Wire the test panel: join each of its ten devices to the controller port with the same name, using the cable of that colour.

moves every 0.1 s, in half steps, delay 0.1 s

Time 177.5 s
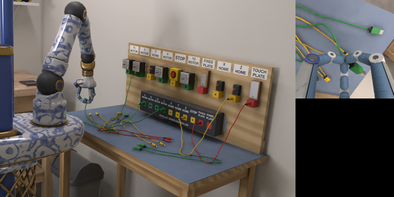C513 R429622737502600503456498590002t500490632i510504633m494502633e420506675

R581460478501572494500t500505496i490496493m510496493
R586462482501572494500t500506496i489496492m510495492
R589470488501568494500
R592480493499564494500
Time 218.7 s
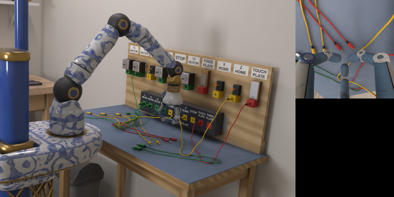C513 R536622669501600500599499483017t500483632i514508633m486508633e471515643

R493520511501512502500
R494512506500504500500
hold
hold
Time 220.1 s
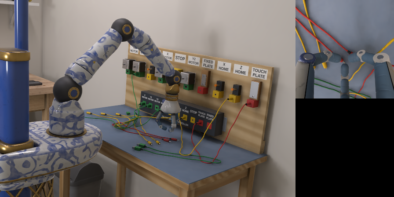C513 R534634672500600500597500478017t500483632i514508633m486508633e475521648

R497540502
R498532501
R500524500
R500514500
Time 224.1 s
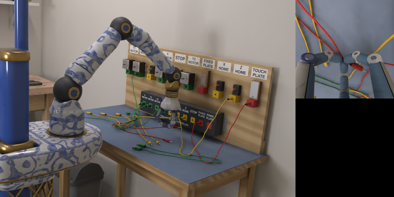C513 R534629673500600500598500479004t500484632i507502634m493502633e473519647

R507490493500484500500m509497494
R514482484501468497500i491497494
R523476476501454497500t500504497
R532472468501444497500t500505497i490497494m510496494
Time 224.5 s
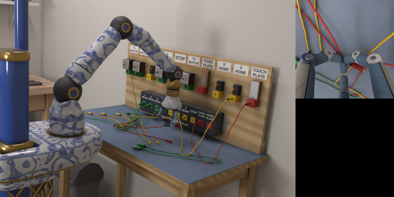C513 R536627670501600500600499496004t500485633i507502634m493502634e474518645

R547474462501440497500t500506497i489496493m511496493
R560478456501438494500t500506496i488496492m512495492
R575490458502438496500t500505497i487496491m513496491
R584504469502444496500
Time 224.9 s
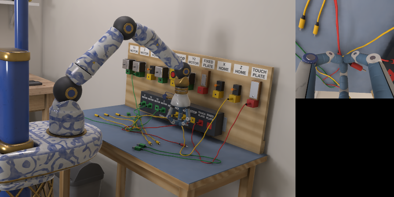C513 R547621662504600502592496540002t500488631i507501634m493501634e478517637

R583518493502452496500m513496491
R572522517502462496500
R553522528501478497500
R539520530
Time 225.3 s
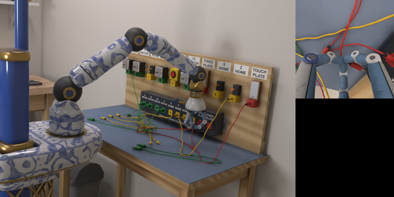C513 R562624661504600504575494566000t500489630i507500634m493500634e490528634

R530516526t500502499i488497492m512497492
R520512518t500500501i491499495m509499495
R511506510
Ri491499495m509499495
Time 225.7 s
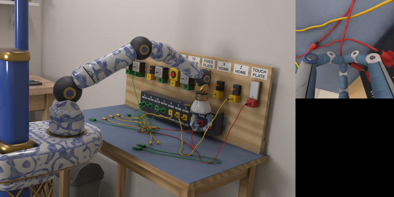C513 R569628667505600504573494568001t500489631i507500634m493500634e495536637

hold
R500500500500498500500
hold
Ri490498494m510498494
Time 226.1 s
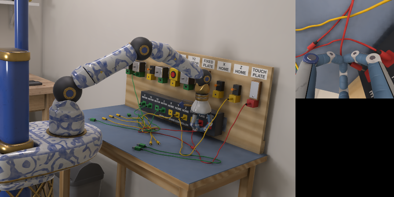C513 R569628667505600504573494568001t500489631i507500634m493500634e495537637

Rt500501499
hold
hold
R501498497t500502499i489498493
hold
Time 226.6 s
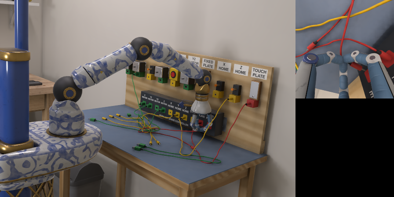C513 R569628667505600504573494568001t500489631i507500634m493500634e495537637

hold
hold
hold
R505496504
R508494509
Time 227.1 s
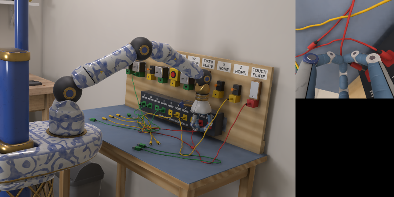C513 R569628667505600504573494568001t500489631i507500634m493500634e495537637

R509496511
R508498509
R508500505
R507502503
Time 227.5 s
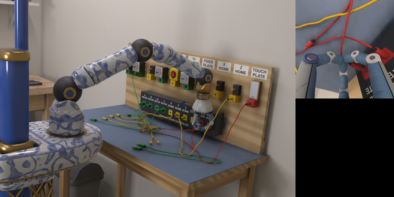C513 R571627669505600504573494568001t500489631i507500634m493500634e496539638

R506502501
R506502501
R506502501
R506500501502500499500
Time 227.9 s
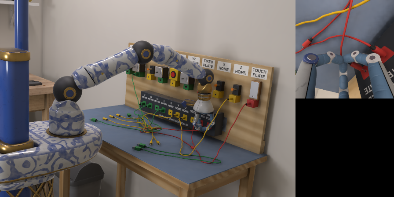C513 R572628669505600504573494568001t500489631i507500634m493500634e497541639

R502496503505498497500t500501500i491499495m509498495
R500492504507496493500
R500490504508494490500
R500490504510494489500t500502499i489498494m510498494
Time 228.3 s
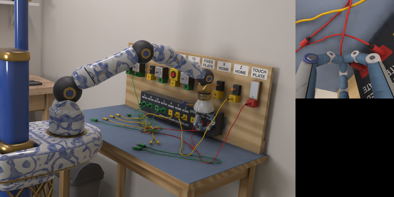C513 R573627670507599507571490569001t500489631i508500635m493500635e497539637

R502492503511494491500i488498493m511498493
R502492503509494492500t500503498i487498492m512497492
R502494503t500504497i487497491m513497491
Rt500505497i486497490m514496490
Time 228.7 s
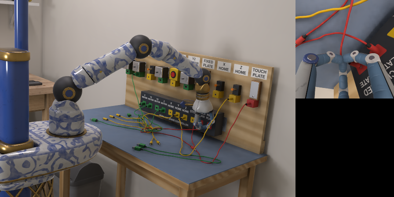C513 R573626670513598514567480571001t500489632i507499635m493499635e495534634

R501498502502500499500m515496490
hold
Rt500505497i485496490
Rt500508495i482495486m518495486
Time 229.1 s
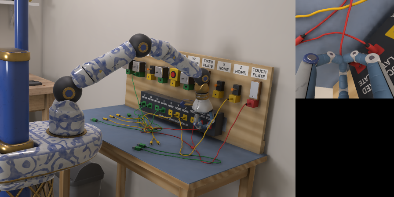C513 R573625671514598515567479571000t500489631i507499635m494499635e494533634

R507500503t500515489i474490474m526490474
R511500507t500522481i467486458m533486458
R514500510t500522480
R515500512i467486458m533486458
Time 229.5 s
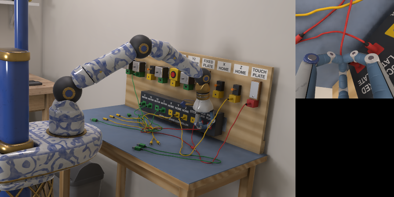C513 R574625671514598515567479571000t500489632i507498634m494498634e495535634

R516504514t500523479
R516506514
R515502517
R517502520
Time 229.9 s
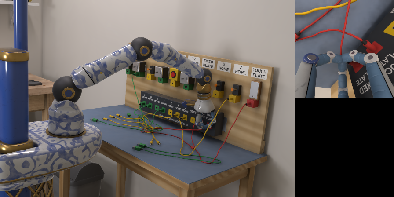C513 R575626672514598515567480571001t500488633i507496634m494496634e496537635

R519498519i466489459m533488459
R520496518
R521498515
R521502515
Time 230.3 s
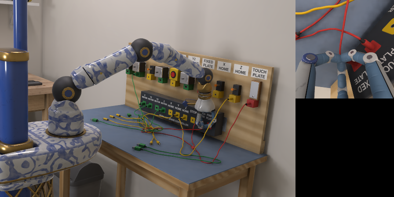C513 R576625673513598515567480571005t500486633i507494633m494494634e497538636

R520504518
R519506519
R513504513
R507502507
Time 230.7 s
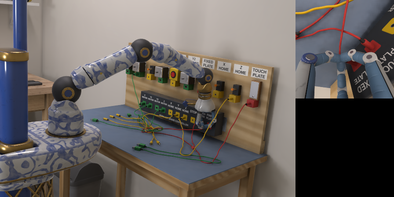C513 R576625673514598515567480571005t500486633i507493633m494494634e497539636

R501502502
R497502499
hold
hold
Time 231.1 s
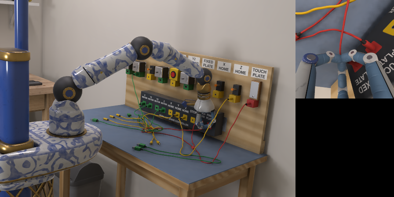C513 R575625672514598515567479571003t500488633i507495634m494496634e496536635

Rt500525477
Rm533488458
R501500502
R495500496
R489500490i466489458
R489500490t500525477
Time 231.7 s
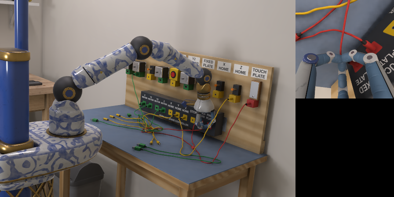C513 R575625672514598515567479571001t500488633i507496634m495496635e495536635

Rt500523480i467488462m532488461
Rt500524477i466487457m533486456
hold
Rt500524477i467486457m533485457
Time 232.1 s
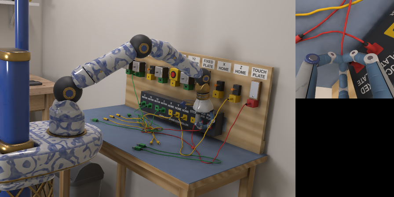C513 R574625672515598516567479571000t500490633i507498635m494498635e495534634

Rt500518484i474489470m526489469
Rt500505494i492499488m508499488
Rt500494500i507507497m493508497
Rt500492500i509509498m491509498
Rt500491502i509509500m490508500
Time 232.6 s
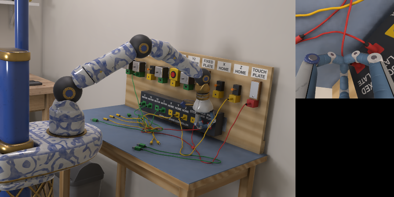C513 R574626671514598515567479571003t500489631i509502631m492503632e495534634

Rt500496500i504506501m494505501
Ri501502501m498501501
Rt500501500
Rm501499500
Ri499500500
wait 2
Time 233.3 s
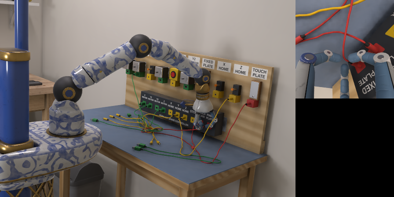C513 R574625671514598515567479571017t500484633i514509632m486508633e495534634

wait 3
R493488493
R484474486
R474458476
R465452470
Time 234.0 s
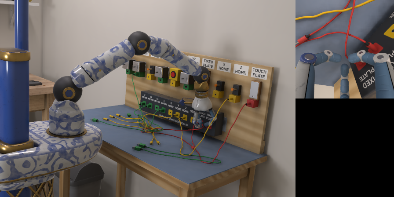C513 R571622669515598515567479571017t500484633i514509632m486508633e493531633

R464458468498510501500
R468470471499524503500
R466480476498534504500
R466488479498542504500
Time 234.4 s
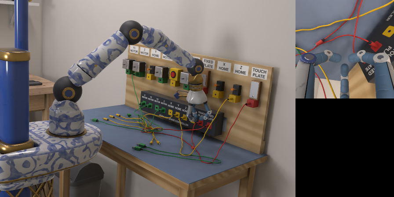C513 R564614662516598514575479563017t500484633i514509632m486508633e485521629

R463494485498550504500
R461498491496554505500
R462498495496558505500
R460500496499562506500
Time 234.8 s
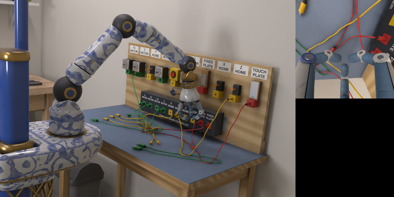C513 R557613659517598507591482536017t500484633i514509632m486508633e477515633

R458502497499566506500
R460502499499568506500
R461504501499570506500
R461504501500572504500
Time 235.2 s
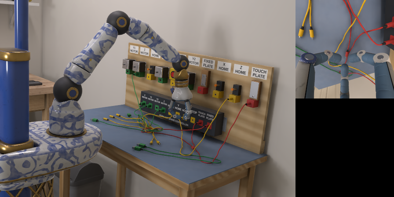C513 R547613659514599498598486483017t500484633i514509632m486508633e471513638

R461504501501574506500
R461504501503574505500
R461506501503574505500
R462506503502574503500
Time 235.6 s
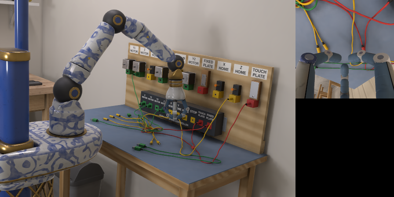C513 R538614659508600494575490434017t500484633i514509632m486508633e467512643

R461508501502574503500
R461510501504572502500
R462512500506570501500
R462514500506568501500
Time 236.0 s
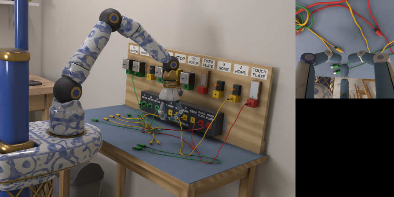C513 R530616659502600494530494405017t500484633i514509632m486508633e462511645

R465514500506564501500
R465514500503560501500
R468516501503554501500
R471518502504550500500
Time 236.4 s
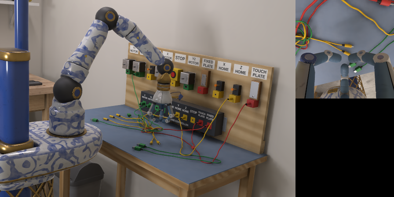C513 R523619659500600497488497401017t500484633i514509632m486508633e458510647

R474520500503546498500
R474518500502538499500
R477518500500524500500
R478518499500512500500
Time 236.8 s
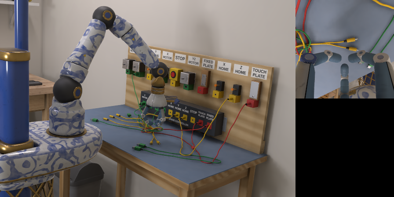C513 R516624660500600500454500411017t500484633i514509632m486508633e455509648

hold
R496502500
hold
R500500500500500500500
R500502500t500502500i498499500m502499500
R503510501t500504498i495497497m505497497
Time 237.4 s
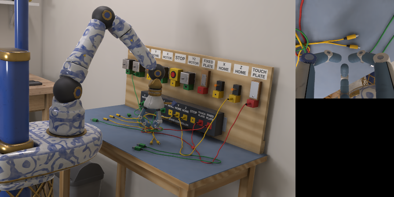C513 R514626660500600500451500413017t500484633i514509632m486508633e454509649

R503522501500498500500t500502500i499499500m502499500
R504532502t500504497i494496496m506497496
R506540501500498500500t500499501i501500502m499501502
R507546503m498501501
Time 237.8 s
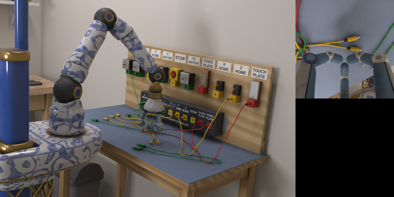C513 R514629660500600500452500413011t500486632i511507631m489506632e457511651

R506548501i503502502m497502502
R503544501
R503536501
R500526500
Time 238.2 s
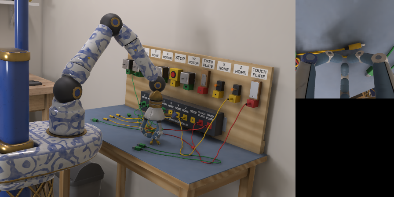C513 R516640660500600499452499412012t500486633i512507632m488507632e463516655

R500518500
R498510501
R500504500
R499504498500498500500
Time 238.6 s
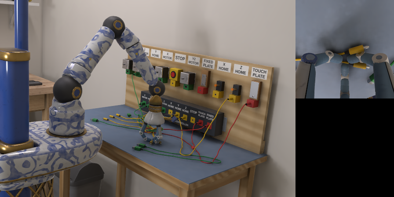C513 R516644661500600500452500412012t500486632i512507632m488507632e465519656

hold
Ri501500501
hold
R500506500m500500501
hold
R500508500m499500501
